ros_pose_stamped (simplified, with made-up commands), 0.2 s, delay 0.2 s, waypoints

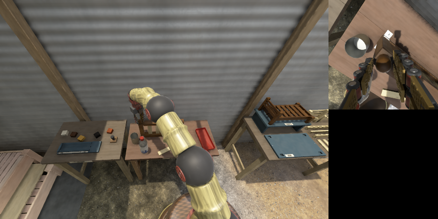R 751 275 235, 1 0 -100, 58 -82 0, 37. Camera 60 183 1082, 67 -11 -73, -15 -99 0
pose: {position: {x: 0.7512, y: 0.2750, z: 0.2353}, orientation: {x: -0.953, y: -0.302, z: -0.003, w: 0.000}}
gripper: {position: 0.0366}

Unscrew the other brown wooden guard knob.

pose: {position: {x: 0.7516, y: 0.2750, z: 0.2352}, orientation: {x: -0.958, y: -0.287, z: -0.003, w: 0.000}}
gripper: {position: 0.0154}
